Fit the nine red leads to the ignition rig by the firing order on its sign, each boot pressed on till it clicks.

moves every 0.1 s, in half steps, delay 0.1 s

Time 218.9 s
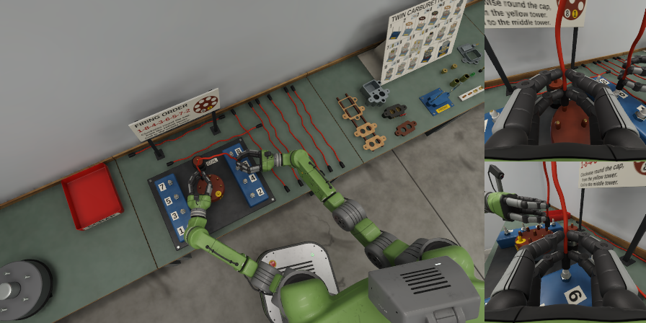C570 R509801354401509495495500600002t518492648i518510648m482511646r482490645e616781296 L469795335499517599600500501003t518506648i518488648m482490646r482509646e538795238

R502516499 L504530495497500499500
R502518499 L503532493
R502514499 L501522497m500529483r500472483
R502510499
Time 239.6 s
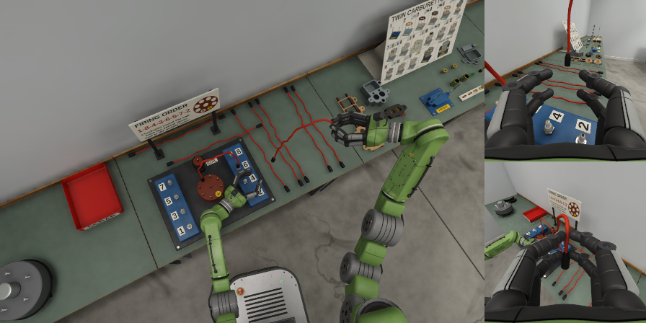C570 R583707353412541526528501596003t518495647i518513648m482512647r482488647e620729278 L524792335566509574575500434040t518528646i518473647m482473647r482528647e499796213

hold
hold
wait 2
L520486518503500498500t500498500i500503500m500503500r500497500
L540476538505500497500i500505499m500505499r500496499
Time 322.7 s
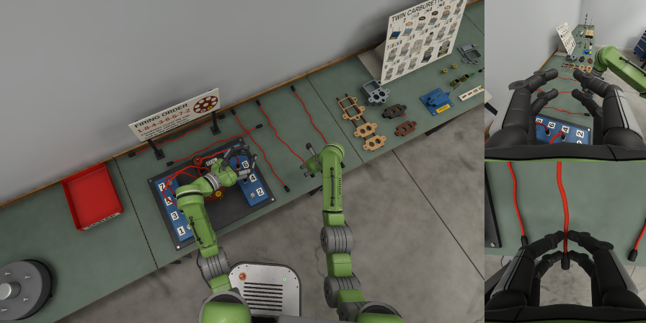C570 R588811354487598513583503556002t518492647i518510648m482511646r482489645e598769272 L516735338571525565568500426022t518519647i518481647m482481647r482519647e489777249

R511404502523486523500
R511402502523486523500
R511400502524486525500t500525486
R511402502524486525500r500529484
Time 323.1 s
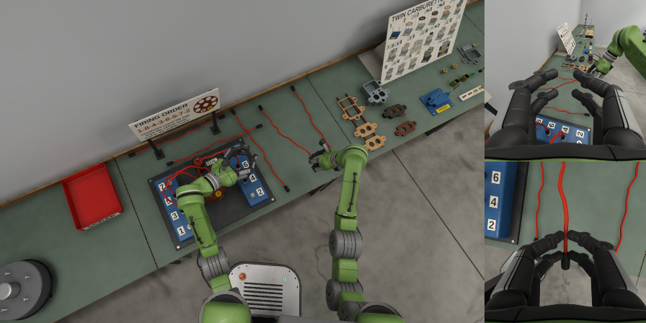C570 R590790356468591528575506566002t518492647i518510648m482511646r482489645e603764268 L516735338571526565568500426022t518519647i518481647m482481647r482519647e489777249

R512402504524486525500
R511404505526486524500
R509404503526486524500 L503502498t500502500i500498500m500498500r500502500
R511402502524486525500 L527532504498498501500t500508500i500492500m500493500r500508500
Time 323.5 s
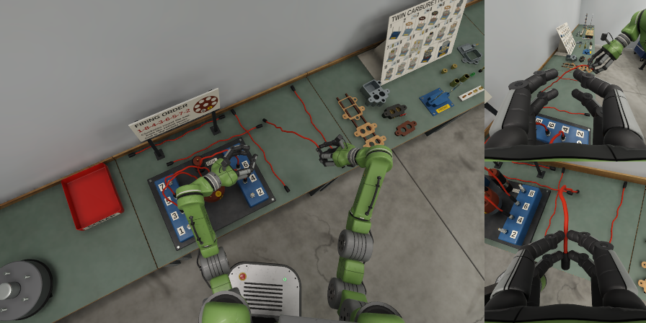C570 R591768357450577540567505574002t518492647i518510648m482511646r482489645e610759266 L516735338571526566568500426022t518519647i518481647m482481647r482519647e489777249

R512402504524486525500 L554564509495496503500t500509500i500491500m500491500r500509500
R516404502523486523500 L571580512496496505500m500493500r500507500
R521408498522488521500 L571582512
R529410493520490518500 L569584513502500499500
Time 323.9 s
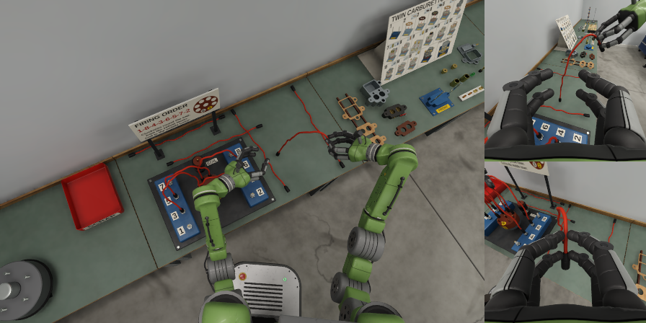C570 R594746358433559546558502582002t518493647i518510648m482511646r482489645e616752268 L528749341569529567569500428039t518528647i518473647m482473647r482527647e495783245

R539416486515494514500 L567584513502504496500
R553418478511496512500 L565586514506510491500
R562422474507498510500e547474512 L563586515509514489500e508522490
R566424472505500507500 L563586515511516488500
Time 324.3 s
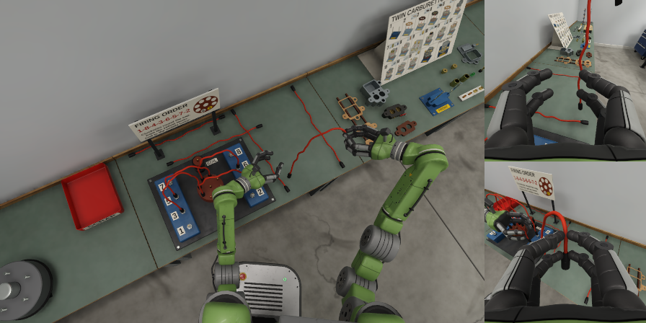C570 R604727355425547548554500584001t518493647i518510648m482511646r482489645e624744268 L543768344573524564566499425040t518528647i518472647m482472647r482528647e500793239

R566426472505500507500 L563586515510516486500
R560434474503500505500 L557576512508514487500
R549444476503500505500 L546562510508512490500
R534458482 L532546507507508493500
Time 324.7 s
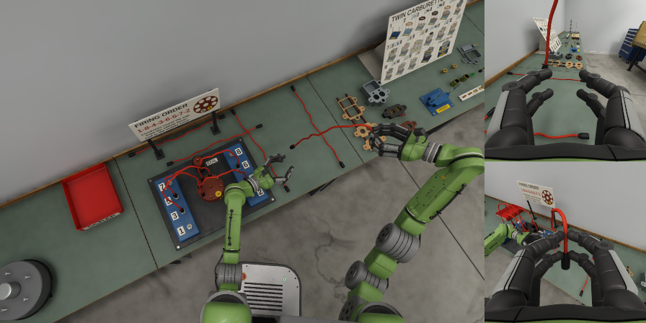C570 R618712350424542549554500584001t518493647i518510648m482511646r482489645e634735268 L557786347582513556557499418040t518528647i518472647m482472647r482528647e502798238

R521474488501500502500 L519528504504504495500
R509486492 L508514502
R499494496 L502504499502502499500
R498496497
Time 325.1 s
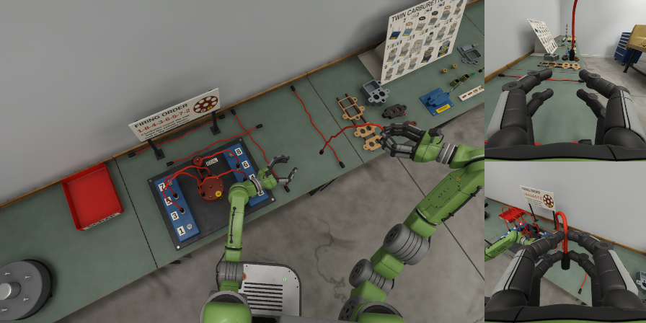C570 R623707348423541549554500584001t518493647i518510648m482511646r482489645e637730266 L561792349584509554554500416040t518528647i518472647m482472647r482528647e503801239

L499498498
hold
hold
L498498497
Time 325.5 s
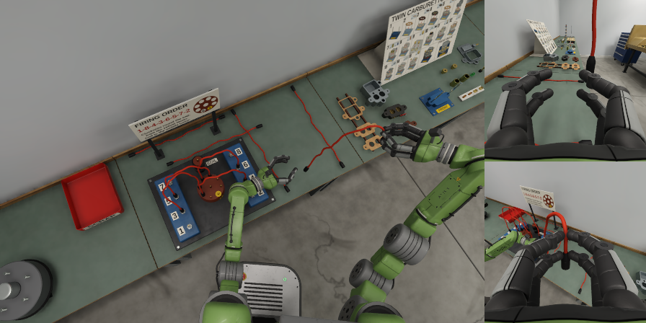C570 R623707348423541549554500584001t518493647i518510648m482511646r482489645e637729266 L562792349584508553553500416040t518528647i518472647m482472647r482528647e503801239

hold
R496498498 L496498498
R493498497 L496498498
L496498498
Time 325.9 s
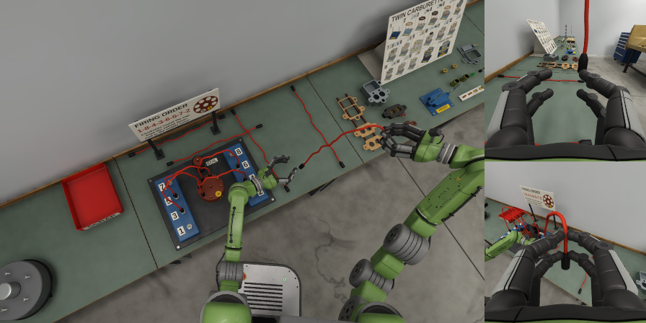C570 R623707348423541549554500584001t518493647i518510648m482511646r482489645e637730267 L561792349584509553554500416040t518528647i518472647m482472647r482528647e503801239

hold
hold
hold
hold
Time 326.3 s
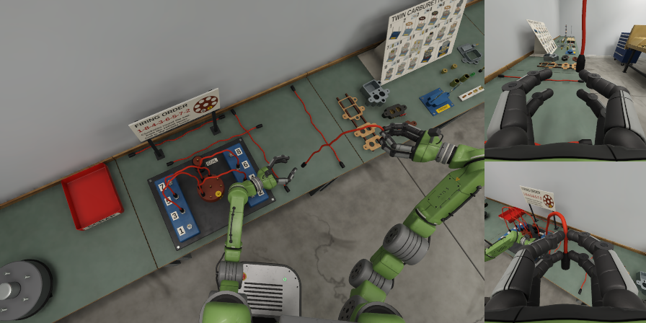C570 R622707348423541549554500584001t518493647i518510648m482511646r482489645e637730267 L561792349584509553553500416040t518528647i518472647m482472647r482528647e503801239

Ri500464478
hold
hold
hold
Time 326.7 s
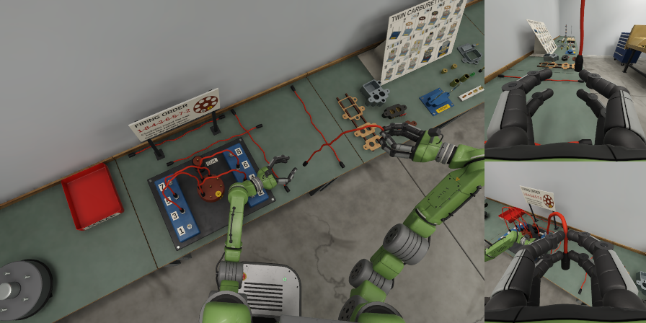C570 R622707348423541549554500584001t518493647i518511648m482511646r482489645e637730267 L561792349584509553553500416040t518528647i518472647m482472647r482528647e503801239

hold
hold
hold
hold
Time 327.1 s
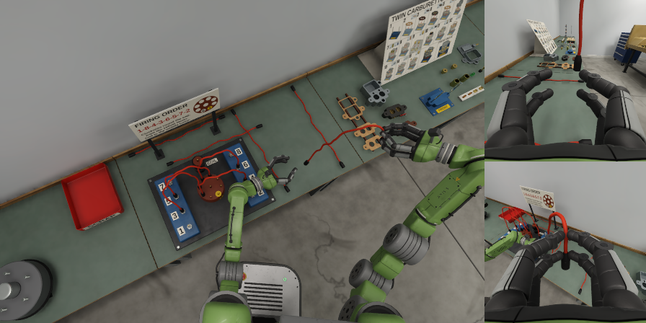C570 R622707348423541549554500584001t518493647i518511648m482511646r482489645e637730267 L561792349584509553553500416040t518528647i518472647m482472647r482528647e503801239

hold
hold
hold
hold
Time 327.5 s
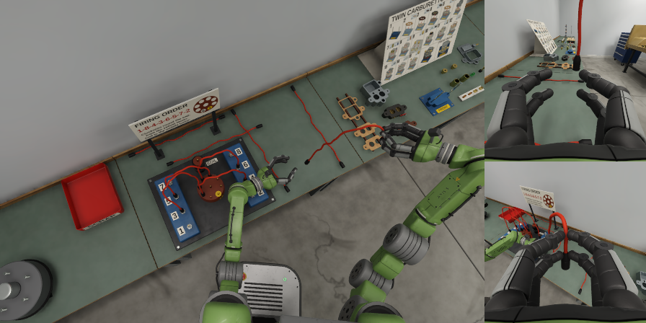C570 R622707348423541549554500584001t518493647i518511648m482511646r482489645e637730267 L561792349584509553553500416040t518528647i518472647m482472647r482528647e503801239

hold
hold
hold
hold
